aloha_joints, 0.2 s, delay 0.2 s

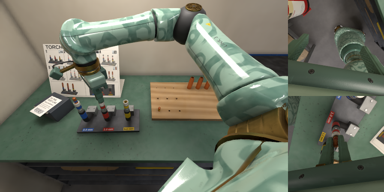R joints 117 31 -102 98 135 -101 7, 504 -125 198, 1 1 -100, 100 -1 1, 11. L joints 144 65 -109 122 158 -121 98, 383 291 298, 0 0 -100, 0 -100 0, 110. Torso joints 272. Base. Head -40 44. Camera 157 -52 511, 55 -46 -69, -64 -77 0
[2.518, 1.130, -1.906, 2.138, 2.761, -2.119, 1.716, 1.00, 2.046, 0.538, -1.785, 1.718, 2.357, -1.767, 0.125, 0.10, 0.272, 0.000, 0.000, 0.000, -0.698, 0.766]

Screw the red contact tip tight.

[2.519, 1.129, -1.906, 2.139, 2.762, -2.119, 1.718, 1.00, 2.163, 0.513, -1.942, 1.726, 2.387, -1.628, 0.779, 0.00, 0.272, 0.000, 0.000, 0.000, -0.698, 0.766]
